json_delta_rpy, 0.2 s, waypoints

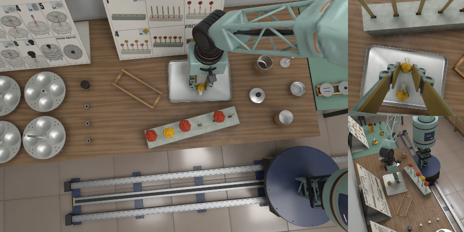R 657 -554 859, 1 17 -98, 100 -6 0, 38. Base. Camera 789 -314 1807, -1 -13 -99, -99 10 0

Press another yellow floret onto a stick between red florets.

{"arm": {"position": {"x": 0.3, "y": 0.9, "z": 22.4}, "rotation": {"roll": -1.3, "pitch": -2.0, "yaw": -0.5}, "grip": 0.19}, "base": {"forward": 0.2, "left": -0.1, "turn_left": 0.0}}
